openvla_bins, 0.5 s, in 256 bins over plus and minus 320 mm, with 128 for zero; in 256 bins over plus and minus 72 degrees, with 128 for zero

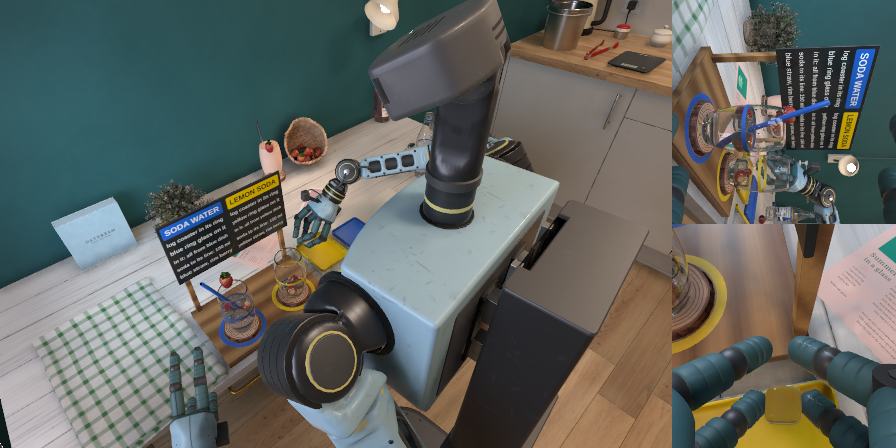R -90 38 1101, -56 79 22, -51 -55 66, 8, tips 18 -14 130, 19 10 129, -19 17 131, -19 -18 131. L -245 273 704, -28 -56 77, -1 -81 -59, 112, tips 19 66 131, 19 -66 131, -19 -66 131, -19 66 131. Base. Camera 823, -4 -76 -65

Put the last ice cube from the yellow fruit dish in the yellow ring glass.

129 124 76 132 137 127 0 128 131 127 128 124 127 128 123 126 128 132 126 128 128 128 128 128 128 255 128 128 128 128 128 128 128 128 128 128 128 128 128 128 128
